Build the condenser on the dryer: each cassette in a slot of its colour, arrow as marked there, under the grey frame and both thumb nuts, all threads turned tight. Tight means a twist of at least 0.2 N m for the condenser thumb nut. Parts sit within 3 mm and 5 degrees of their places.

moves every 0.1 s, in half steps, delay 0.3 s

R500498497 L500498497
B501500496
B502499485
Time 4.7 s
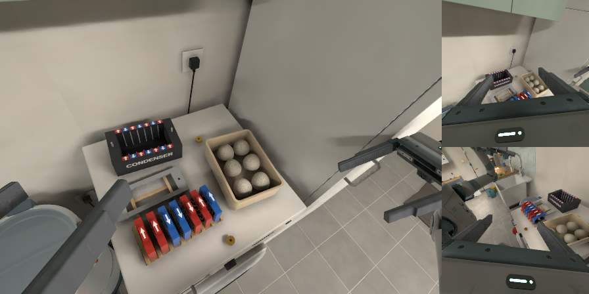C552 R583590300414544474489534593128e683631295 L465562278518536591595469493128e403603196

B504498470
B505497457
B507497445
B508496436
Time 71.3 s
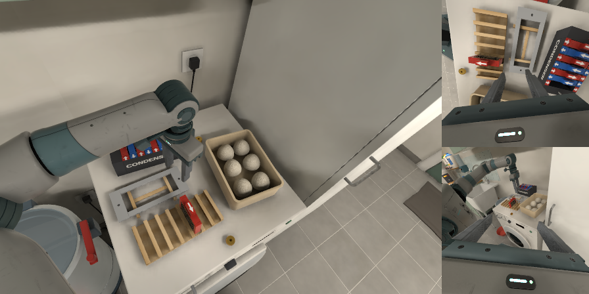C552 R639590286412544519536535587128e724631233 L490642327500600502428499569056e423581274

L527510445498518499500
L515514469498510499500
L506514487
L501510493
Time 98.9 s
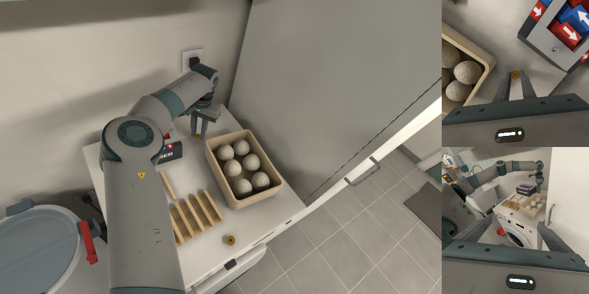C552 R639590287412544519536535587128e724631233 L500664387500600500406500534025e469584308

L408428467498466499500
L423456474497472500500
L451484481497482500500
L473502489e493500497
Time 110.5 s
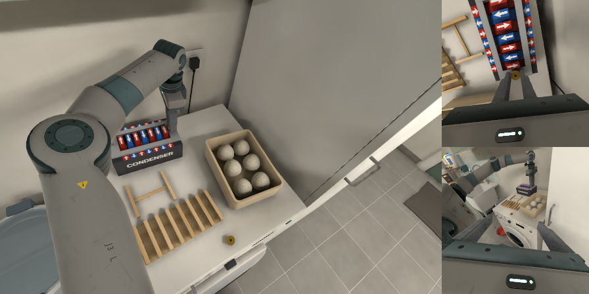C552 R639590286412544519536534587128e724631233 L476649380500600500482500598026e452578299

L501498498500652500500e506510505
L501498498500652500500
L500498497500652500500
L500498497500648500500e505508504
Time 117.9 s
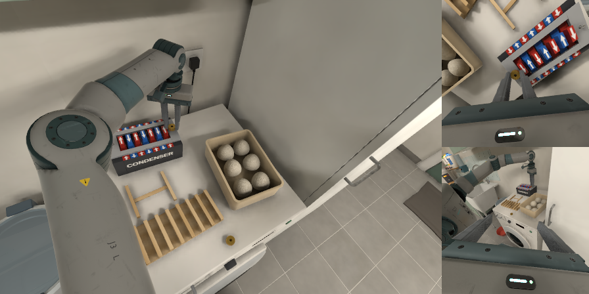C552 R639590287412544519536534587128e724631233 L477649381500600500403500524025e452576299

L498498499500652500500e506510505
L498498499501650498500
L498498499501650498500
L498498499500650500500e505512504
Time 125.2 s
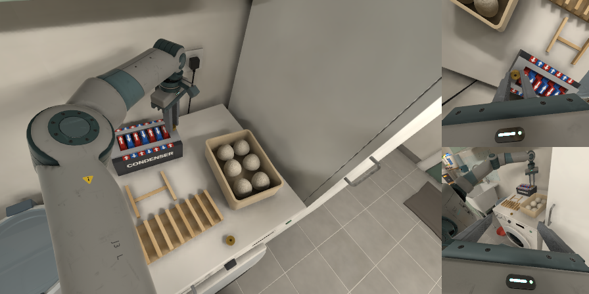C552 R639590286412544519536534587128e724631233 L477648380500600500438500421025e453573299

L498498499501650498500
L498498499501650498500
L498498499501650498500e500512500
L498498499501652498500
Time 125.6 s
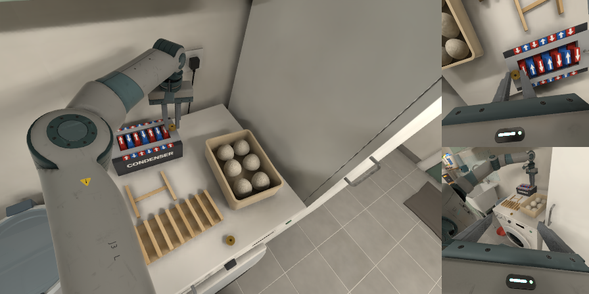C552 R639590286412544519536534587128e724631233 L477648380500600499402500482025e453575299

L498498499501652498500
L498498499501652498500e500514503
L498498499501652498500
L500498497501650498500e502508504
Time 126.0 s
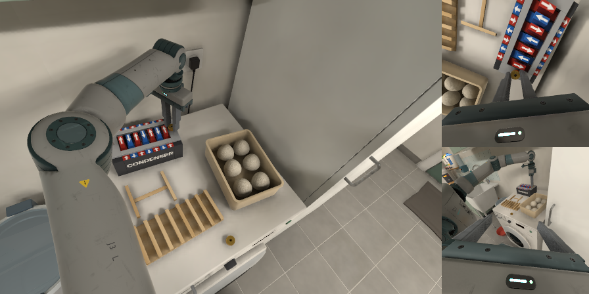C552 R639590286412544519536534587128e724631233 L477649381500600500420500561025e453576299

L500498497501650498500
L500498497500650500500
L500498497500652500500e506508505
L500498497500652500500
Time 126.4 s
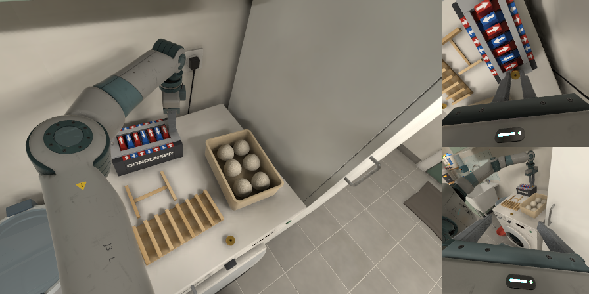C552 R639590286412544519536534587128e724631233 L477649381500600500491500600025e452578299

L500498497500652500500
L500498497500652500500e505510504
L500498497500648500500
L500498497500628500500
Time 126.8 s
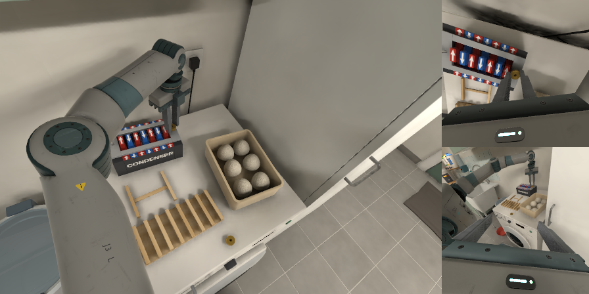C552 R639590287412544519536534587128e724631233 L477649381500600500575500566025e452579299

L500498497500604500500
L500498497500566500500
L500498497500536500500
hold
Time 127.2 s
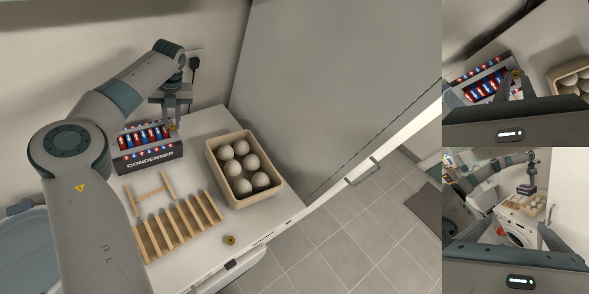C552 R639590287412544519536534587128e724631233 L477649381500600500600500506025e451580299

hold
hold
hold
L498498496500500500510
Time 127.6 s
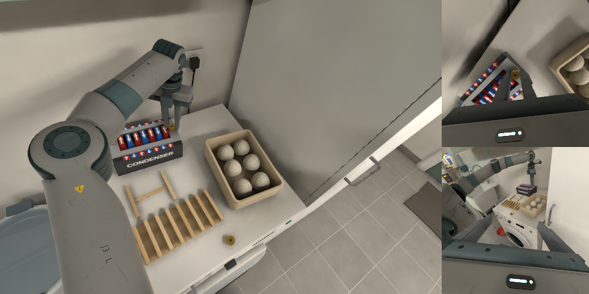C552 R639590286412544519536534587128e724631233 L477649381500600500599500484025e451581299

L498498496500500500509e507492503
Le507492503
hold
L498498499500496500500
L498498499500476500500
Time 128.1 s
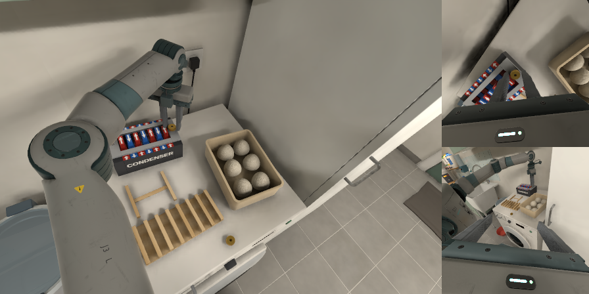C552 R639590286412544519536534587128e724631233 L477649381500600500599500484034e451581299

L498498499500450500500
L500498497500414500500
L500498497500384500500
L500498497500364500500e507494503
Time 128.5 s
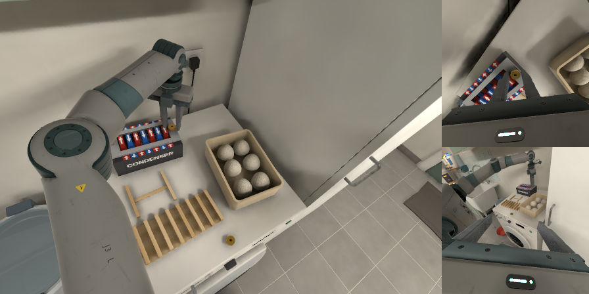C552 R639590286412544519536535587128e724631233 L477649381500600500599500490034e452580299

L500498497500354500500
L498498499500350500500
L497498497500350500500e507494503
L497500497500350500500
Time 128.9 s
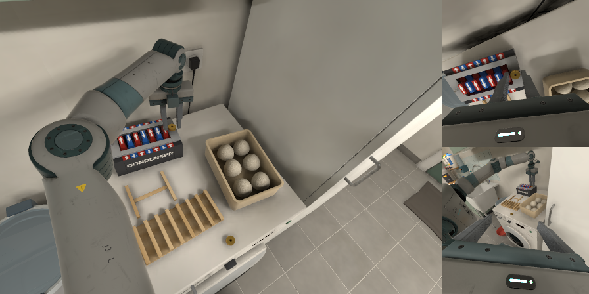C552 R639590286412544519536535587128e724631233 L477649381500600500587500550034e452579299

L498498496500350500500
L500498497500348500500e507492503
L500498497500348500500
L500498497500348500500
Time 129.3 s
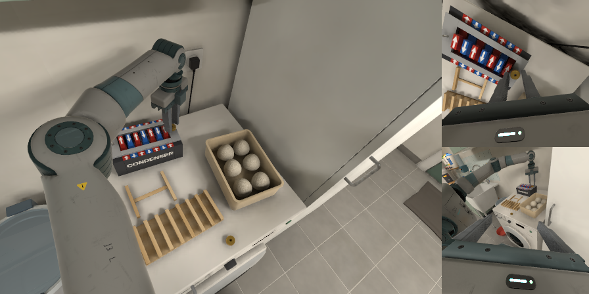C552 R639590286412544519536534587128e724631233 L477649381500600500532500595034e452579299

L500498497500350500500e509492505
L497498497500350500500
L498498499500350500500e512488504
L497500497500348500500
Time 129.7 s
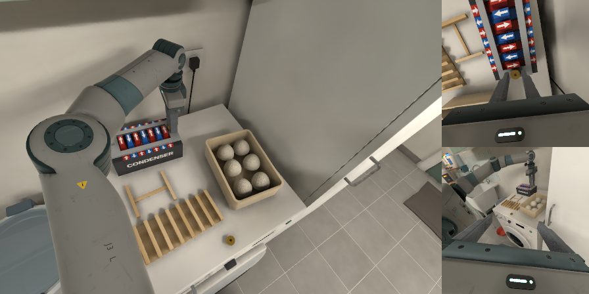C552 R639590286412544519536534587128e724631233 L477649381500600500452500588034e452577299

L500498497500348500500
L498498496500348500500e509492505
L498498496500350500500
L497498497500350500500e510488503
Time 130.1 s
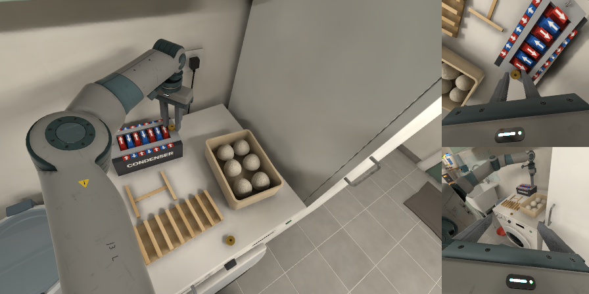C552 R639590286412544519536534587128e724631233 L477649381500600500401500513034e453575299

L500498497500348500500
L498498499500348500500
L500498497500348500500e512490504
L500498497500350500500
